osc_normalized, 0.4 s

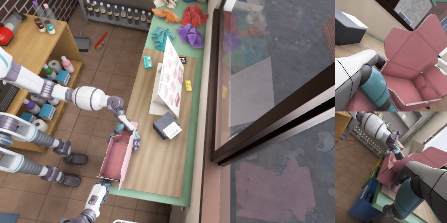R 530 -155 865, 22 25 -94, 6 96 27, 32, tips 21 22 153, 21 94 155, 8 54 93. L 552 95 861, -9 -93 -37, -100 10 1, 119, tips 21 22 147, 30 -133 152, 6 -131 154. Base. Camera 734 -185 1949, 3 44 -90, 98 14 11

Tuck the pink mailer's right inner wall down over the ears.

[0.040, -0.090, 0.003, 0.002, 0.000, 0.039, 0.47, 0.000, 0.000, 0.000, 0.000, 0.000, 0.000, 0.000, 0.000, 0.000, 0.000, 0.000, 0.000, 0.000, 0.000, 0.000, -0.99, 0.000, 0.000, 0.000, 0.000, 0.000, 0.000, 0.000, 0.000, 0.000, 0.000, 0.000, 0.000]
